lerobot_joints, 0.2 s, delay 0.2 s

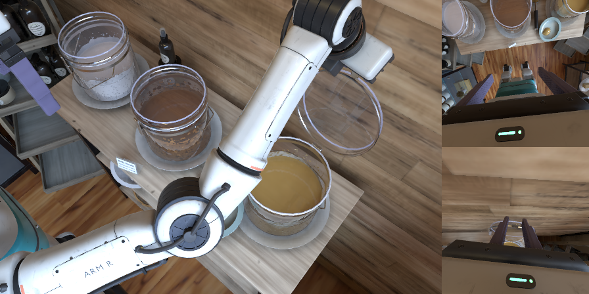R joints 99 32 -48 42 -130 88 -172, 723 -418 408, 60 -8 -79, -14 -99 0, 37. L joints 139 7 -87 83 -42 103 -98, 304 -24 449, 0 0 -100, 0 -100 0, 128. Torso joints 390. Camera 241 -536 886, 36 36 -86, 66 -75 -4
{"right_j1.pos": 98.9, "right_j2.pos": 31.5, "right_j3.pos": -47.7, "right_j4.pos": 41.9, "right_j5.pos": -129.6, "right_j6.pos": 88.5, "right_j7.pos": -171.6, "right_grip.pos": 29, "left_j1.pos": 139.1, "left_j2.pos": 7.4, "left_j3.pos": -87.3, "left_j4.pos": 82.9, "left_j5.pos": -41.8, "left_j6.pos": 102.6, "left_j7.pos": -97.6, "left_grip.pos": 100, "t1.pos": 390.1}

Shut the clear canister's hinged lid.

{"right_j1.pos": 98.6, "right_j2.pos": 31.6, "right_j3.pos": -47.8, "right_j4.pos": 42.1, "right_j5.pos": -129.7, "right_j6.pos": 88.2, "right_j7.pos": -171.5, "right_grip.pos": 27, "left_j1.pos": 139.1, "left_j2.pos": 7.4, "left_j3.pos": -87.3, "left_j4.pos": 82.9, "left_j5.pos": -41.8, "left_j6.pos": 102.6, "left_j7.pos": -97.6, "left_grip.pos": 100, "t1.pos": 390.1}
